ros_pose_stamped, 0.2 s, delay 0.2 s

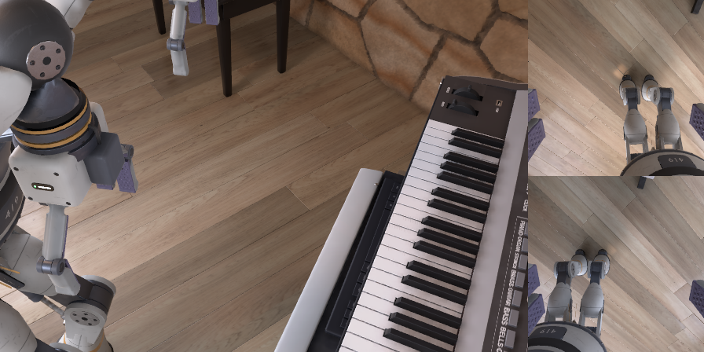R 360 -187 391, 0 0 -100, 0 -100 0, 120. L 371 165 386, 0 0 -100, 0 -100 0, 120. Camera 591 -496 848, -12 67 -73, 99 17 0
right_pose: {position: {x: 0.3603, y: -0.1872, z: 0.3914}, orientation: {x: -1.000, y: 0.001, z: -0.001, w: 0.001}}
right_gripper: {position: 0.1200}
left_pose: {position: {x: 0.3711, y: 0.1649, z: 0.3856}, orientation: {x: 1.000, y: 0.000, z: 0.000, w: 0.000}}
left_gripper: {position: 0.1200}

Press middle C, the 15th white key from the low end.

left_pose: {position: {x: 0.3954, y: 0.1598, z: 0.3746}, orientation: {x: 1.000, y: -0.009, z: 0.022, w: -0.004}}
